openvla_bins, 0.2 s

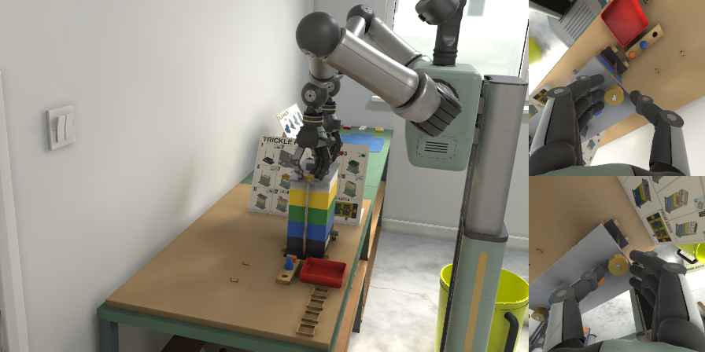R 193 -65 1767, -4 95 30, 74 -17 65, 37, tips 0 -27 144, 23 27 147, 0 27 147, -23 26 146. L 131 -7 1572, -4 95 30, -87 11 -48, 37, tips 0 28 145, 23 -26 147, 0 -27 147, -23 -26 147. Base. Camera 739, 4 -96 -29

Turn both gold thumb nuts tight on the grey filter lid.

130 128 128 131 53 105 74 128 128 128 128 128 128 128 128 128 128 128 128 130 128 128 131 52 105 75 128 128 128 128 128 128 128 128 128 128 128 128 128 128 128
